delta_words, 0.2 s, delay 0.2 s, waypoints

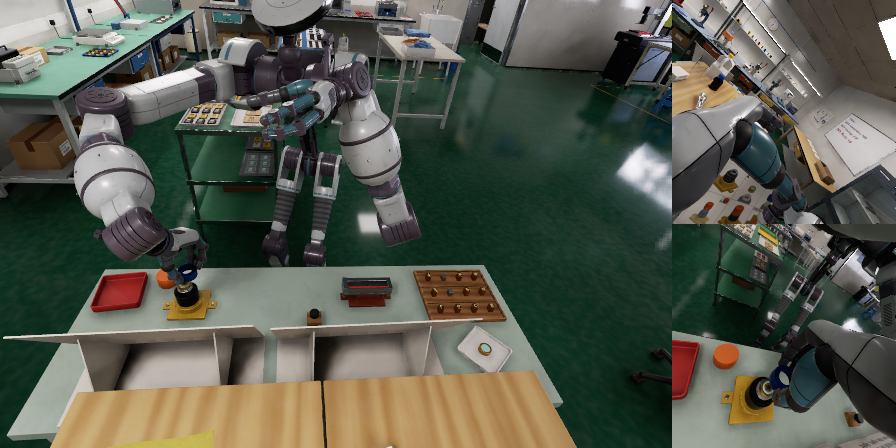R -346 684 639, 0 100 1, 31 -1 95, 40, tips 20 26 153, 31 86 155, 6 86 154. L -121 247 639, -92 16 -37, -36 6 93, 119, tips 21 13 152, 30 -130 154, 6 -130 154. Camera 826, 4 62 78, 100 -7 0

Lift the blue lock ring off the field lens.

R right 50 down 10 away 30 cw 17 close 15t502524495i499484496m500493498 L left 1 down 1 near 1 tipaway 0
